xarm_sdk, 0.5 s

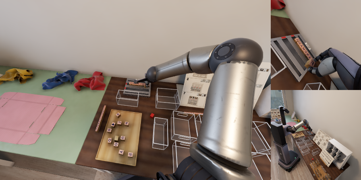R 564 -265 96, 2 0 -100, 94 -34 2, 9, tips 13 24 104, 13 54 105, 6 38 53, -8 36 46. Base. Head -20 49. Camera 124 -28 612, 62 -22 -76, -34 -94 0
arm.set_servo_cartesian([564.0, -265.3, 96.1, 178.7, -0.2, 70.3])
arm.set_gripper_position(96)
arm.move_thumb(13.0, 24.1, 104.4)
arm.move_index(12.9, 53.9, 105.4)
arm.move_middle(5.5, 37.7, 52.6)
arm.move_ring(-8.3, 36.0, 46.5)
base.move(0.0, 0.0, 0.0)
head.move(-20.0, 49.0)

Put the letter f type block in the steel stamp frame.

arm.set_servo_cartesian([578.0, -279.1, 47.0, 178.2, 0.2, 62.2])
arm.set_gripper_position(0)
arm.move_thumb(13.7, 34.3, 101.8)
arm.move_index(14.6, 43.3, 102.4)
arm.move_middle(5.5, 37.8, 52.5)
arm.move_ring(-8.2, 35.5, 46.8)
base.move(0.0, 0.1, 0.0)
head.move(-19.8, 49.0)
